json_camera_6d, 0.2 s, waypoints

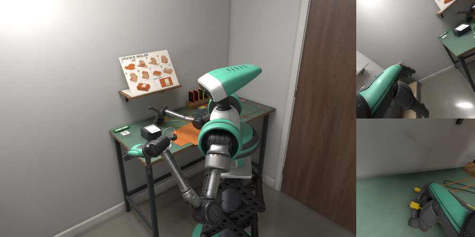R -192 50 2094, -37 83 42, 8 -42 90, 15, tips 17 26 106, 17 67 107, 6 44 74, -10 41 65, -22 39 59. L -166 198 1104, -16 81 57, 73 48 -48, 96, tips 15 12 123, 21 -106 124, 4 -106 125, -13 -107 122, -28 -104 102. Base. Camera 1763, -4 -91 -42
{"right": {"position": [-0.192, 0.050, 2.094], "rotation": [-0.926, -0.366, -0.091, 0.078, -0.421, 0.904], "gripper": 0.015, "thumb": [0.017, 0.026, 0.106], "index": [0.017, 0.067, 0.107], "middle": [0.006, 0.044, 0.074], "ring": [-0.010, 0.041, 0.065], "little": [-0.022, 0.039, 0.059]}, "left": {"position": [-0.166, 0.198, 1.104], "rotation": [0.660, -0.341, 0.669, 0.734, 0.485, -0.476], "gripper": 0.096, "thumb": [0.015, 0.012, 0.123], "index": [0.021, -0.106, 0.124], "middle": [0.004, -0.106, 0.125], "ring": [-0.013, -0.107, 0.122], "little": [-0.028, -0.104, 0.102]}, "base": [0.000, 0.000, 0.000]}

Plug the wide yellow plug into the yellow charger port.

{"right": {"position": [-0.192, 0.054, 2.096], "rotation": [-0.926, -0.367, -0.091, 0.078, -0.421, 0.904], "gripper": 0.015, "thumb": [0.017, 0.026, 0.106], "index": [0.017, 0.069, 0.108], "middle": [0.007, 0.044, 0.074], "ring": [-0.010, 0.041, 0.065], "little": [-0.021, 0.040, 0.059]}, "left": {"position": [-0.166, 0.198, 1.104], "rotation": [0.660, -0.341, 0.669, 0.734, 0.485, -0.476], "gripper": 0.096, "thumb": [0.015, 0.012, 0.123], "index": [0.021, -0.106, 0.124], "middle": [0.004, -0.106, 0.125], "ring": [-0.013, -0.107, 0.122], "little": [-0.028, -0.104, 0.102]}, "base": [0.000, 0.000, 0.000]}
